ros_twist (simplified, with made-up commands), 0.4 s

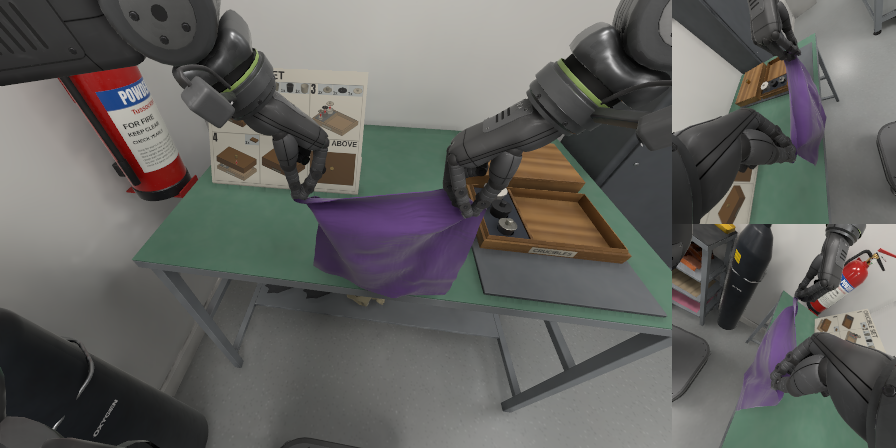R 390 -106 264, -3 -13 -99, 25 96 -14, 0, tips 13 33 105, 20 39 104, 6 42 107, -9 36 48, -19 34 44. L 388 99 265, -8 11 -99, -57 81 14, 0, tips 13 -37 105, 19 -44 105, 6 -46 107, -8 -36 48, -19 -35 44. Base. Camera 133 12 476, 69 11 -72, 15 -99 0

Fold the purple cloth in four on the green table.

right_twist: {linear: {x: 0.000, y: 0.000, z: 0.000}, angular: {x: 0.00, y: 0.00, z: 0.00}}
right_gripper: {position: 0.000}
right_thumb: {thumb_x: 0.000, thumb_y: 0.000, thumb_z: 0.000}
right_index: {index_x: 0.000, index_y: 0.000, index_z: 0.000}
right_middle: {middle_x: 0.000, middle_y: 0.000, middle_z: 0.000}
right_ring: {ring_x: 0.000, ring_y: 0.000, ring_z: 0.000}
right_little: {little_x: 0.000, little_y: 0.000, little_z: 0.000}
left_twist: {linear: {x: 0.000, y: 0.000, z: 0.000}, angular: {x: 0.00, y: 0.00, z: 0.00}}
left_gripper: {position: 0.000}
left_thumb: {thumb_x: 0.000, thumb_y: 0.000, thumb_z: 0.000}
left_index: {index_x: 0.000, index_y: 0.000, index_z: 0.000}
left_middle: {middle_x: 0.000, middle_y: 0.000, middle_z: 0.000}
left_ring: {ring_x: 0.000, ring_y: 0.000, ring_z: 0.000}
left_little: {little_x: 0.000, little_y: 0.000, little_z: 0.000}
cmd_vel: {linear: {x: 0.000, y: 0.000}, angular: {z: 0.000}}
